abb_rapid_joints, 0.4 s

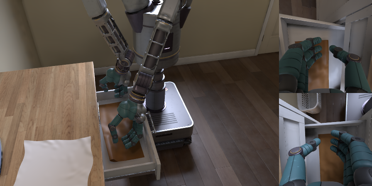R joints 26 60 3 123 -85 45 -21, 322 -381 771, -38 -28 -88, 0 95 -30, 40, tips 0 -36 232, 37 33 234, 0 33 234, -37 33 234. L joints -28 89 -4 69 14 2 106, 756 -375 765, 31 -42 -85, 0 -90 44, 30, tips 0 31 232, 37 -28 235, 0 -28 235, -37 -28 235. Torso joints 228. Camera 1678 -430 1831, -76 13 -63, 19 98 -2
T_ROB_R: MoveAbsJ [26.0,60.1,3.0,123.1,-84.7,44.9,-20.8], vmax, fine, tool0;
T_ROB_R: g_MoveTo 40.5;
T_ROB_R: Set_thumb [0.0,-35.6,231.9];
T_ROB_R: Set_index [36.8,33.5,234.5];
T_ROB_R: Set_middle [0.0,33.2,234.4];
T_ROB_R: Set_ring [-36.8,33.5,234.5];
T_ROB_L: MoveAbsJ [-28.1,89.2,-4.0,69.4,14.0,2.5,106.0], vmax, fine, tool0;
T_ROB_L: g_MoveTo 30.3;
T_ROB_L: Set_thumb [0.0,30.9,232.1];
T_ROB_L: Set_index [36.8,-27.9,234.8];
T_ROB_L: Set_middle [0.0,-27.7,234.7];
T_ROB_L: Set_ring [-36.8,-27.6,234.7];
Set_torso [227.7];

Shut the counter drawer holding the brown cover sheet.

T_ROB_R: MoveAbsJ [28.4,50.6,7.4,127.8,-76.8,46.1,-30.2], vmax, fine, tool0;
T_ROB_R: g_MoveTo 59.6;
T_ROB_R: Set_thumb [0.0,-45.5,231.9];
T_ROB_R: Set_index [36.9,42.8,234.4];
T_ROB_R: Set_middle [0.0,42.5,234.4];
T_ROB_R: Set_ring [-36.9,42.8,234.5];
T_ROB_L: MoveAbsJ [-10.5,82.4,9.6,82.6,6.0,-5.0,96.2], vmax, fine, tool0;
T_ROB_L: g_MoveTo 14.9;
T_ROB_L: Set_thumb [0.0,22.4,232.1];
T_ROB_L: Set_index [36.9,-18.4,234.8];
T_ROB_L: Set_middle [0.0,-19.7,234.7];
T_ROB_L: Set_ring [-36.9,-19.6,234.7];
